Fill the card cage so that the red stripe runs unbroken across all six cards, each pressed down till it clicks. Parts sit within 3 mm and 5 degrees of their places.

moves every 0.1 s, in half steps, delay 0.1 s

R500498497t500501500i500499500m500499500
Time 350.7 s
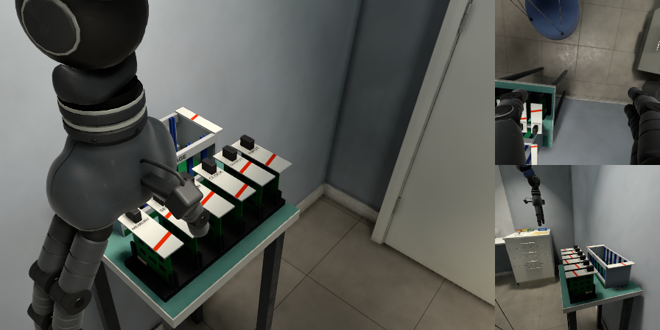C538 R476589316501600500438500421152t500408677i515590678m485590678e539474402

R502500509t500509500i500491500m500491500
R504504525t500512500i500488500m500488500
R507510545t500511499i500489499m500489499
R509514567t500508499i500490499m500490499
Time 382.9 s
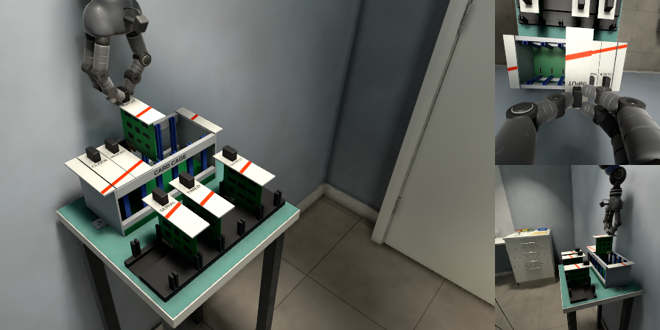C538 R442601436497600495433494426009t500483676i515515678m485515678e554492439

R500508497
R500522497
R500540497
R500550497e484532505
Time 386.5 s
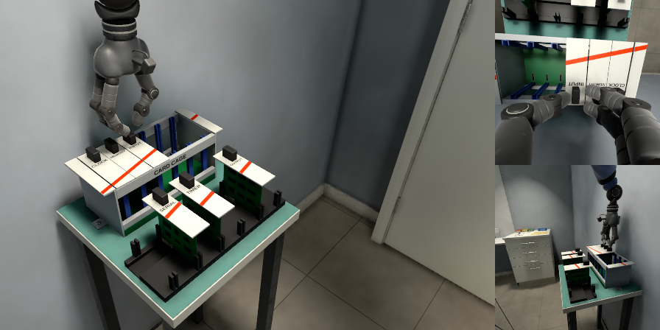C538 R446617432497600495433494426021t500478676i515522678m485521678e557499446

R571498429
R572498426500500500500
R572498426
R571500429500498500500e534494521
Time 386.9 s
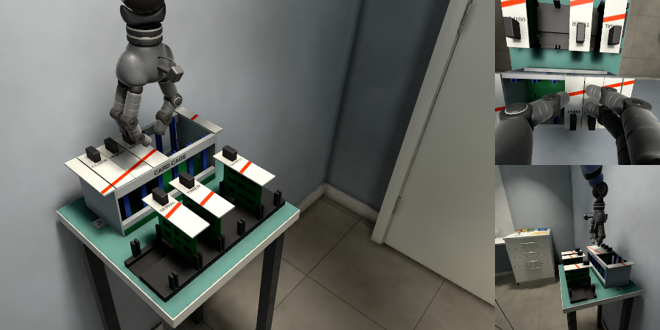C538 R462616418496600496433494426023t500476676i515522678m485522678e566495452

R566504432e529496518
R559510439498500501500e521504517
R539518459
R520524480499500498500
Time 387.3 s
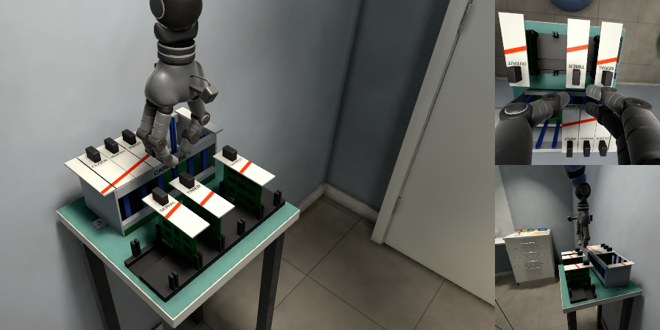C538 R475618405494600496434493425023t500476676i515522678m485522678e572495455

R505518491
hold
hold
hold
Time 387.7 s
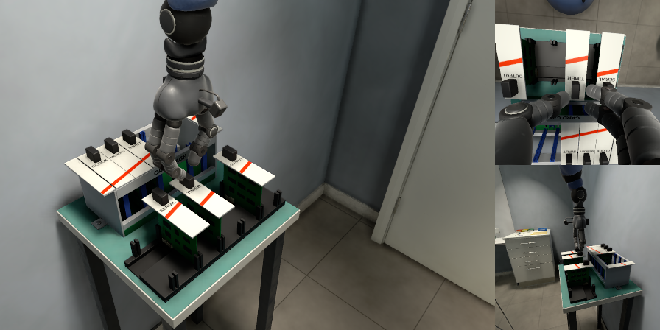C538 R476621403495600495434493425023t500476676i515522678m485522678e571496455

hold
hold
R503510498
R503522498
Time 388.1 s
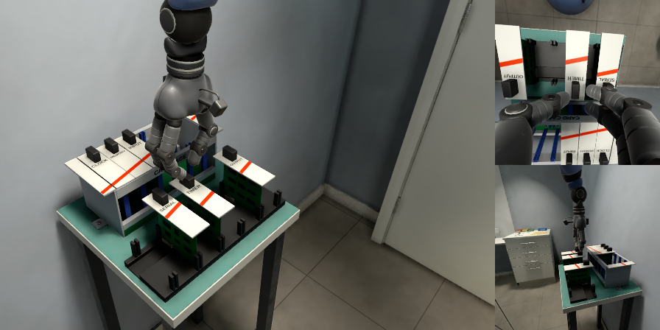C538 R477621403495600495434493425023t500476676i515522678m485522678e571497456

R503528498
R500524497
R500514497
hold
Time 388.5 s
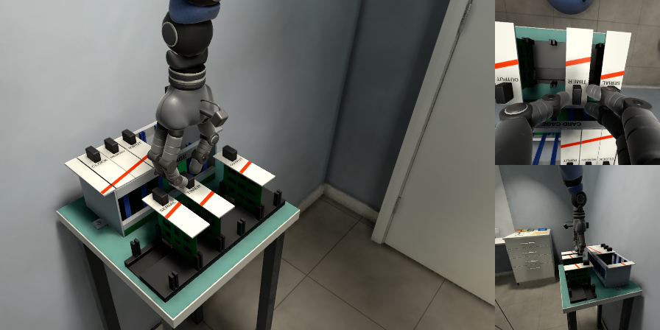C538 R477627403496600495434493425023t500476676i515522678m485523678e570500457

hold
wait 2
R500500497t500504501i500494500m500496501
R500502497
Rt500504500i500494500m500495500
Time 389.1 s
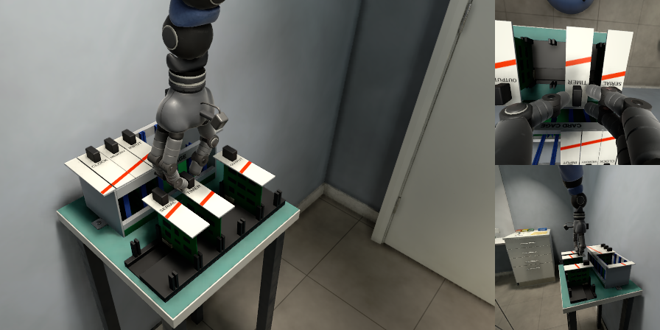C538 R477627403496600495434493425020t500478677i515520678m485521678e570500457

Rt500506500i500494500m500494500
R500498497t500506500i500494500m500494500
Rt500500499i500499500m500494500
Rt500505498i500495498m500496498
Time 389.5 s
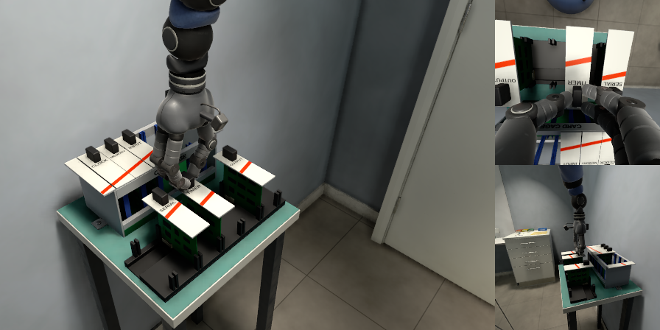C538 R477628403495600495434493425011t500482678i515516679m485516679e569501457

Rt500514494i500489495m500491495
R500496497t500522490i500484493m500487493
R500484497t500522490i500483493m500485494
R502470496m500485494e505482493
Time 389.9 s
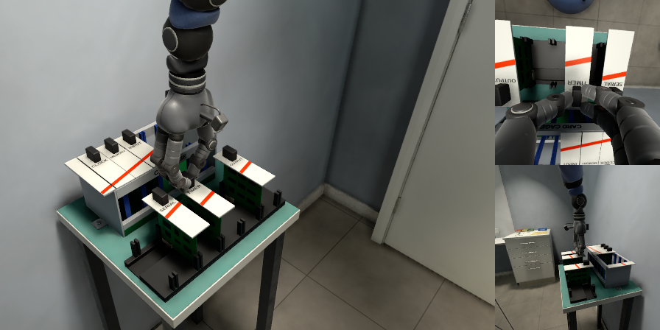C538 R477627403496600495434493425009t500483676i515514678m485515678e570500457

R502452496
R501436494
R500414497
R502402499e520450484
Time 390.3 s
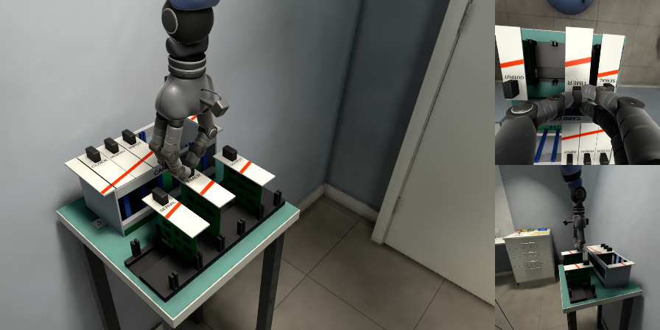C538 R477617403495600495434493425009t500483676i515514678m485515678e573493455

R495396504e520444480
R489398511500500497500e516450478
R478408530e508462478
R466426550e500474480
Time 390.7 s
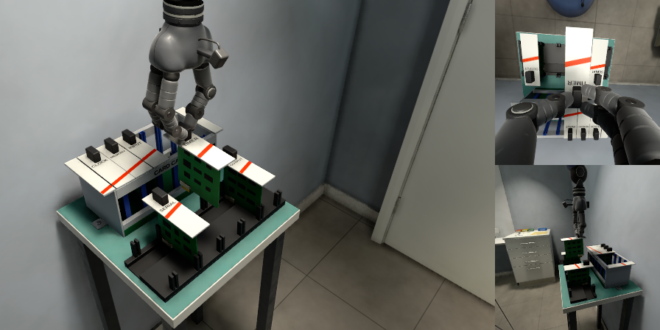C538 R475595406496600495434494425009t500483676i515514678m485515678e578481450

R455450569499500498500e486486483
R448472576e474498483
R445488582500500497500e464508483
R445494582e457514481
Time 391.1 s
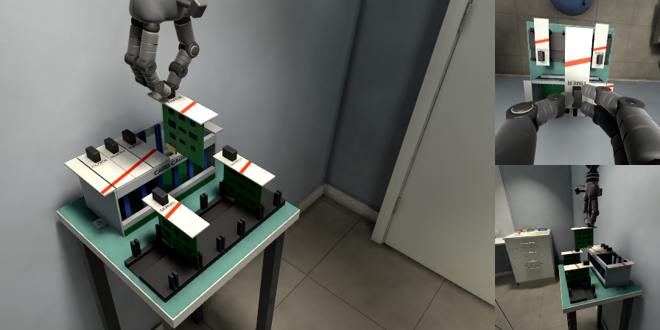C538 R465586421497600494434494425009t500483676i515514678m485515678e574480447

R443498580e453518479
R447502578e451522477
R455518566e454528483
R467534549
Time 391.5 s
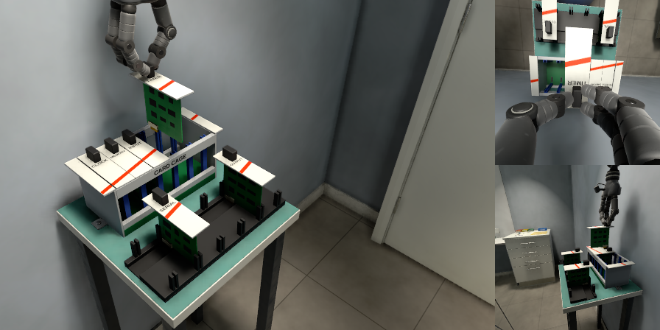C538 R453587439498600494434494425009t500483676i515514678m485515678e565483442

R483540526
R495532507
R500516497
R502504496500502500500
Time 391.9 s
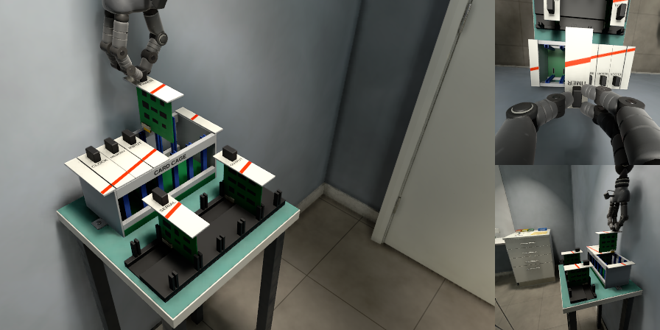C538 R450595444498600494434494425009t500483676i515514678m485515678e562488443

hold
hold
R498502497
R495508497500500497500
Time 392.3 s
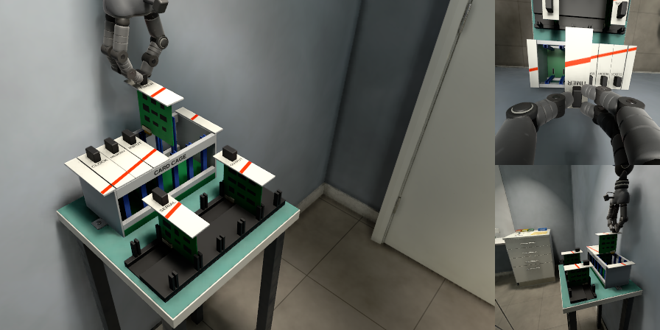C538 R450596444498600494433494426009t500483676i515514678m485515678e562488444

R498510497
R499510496
R502508496
R502508496
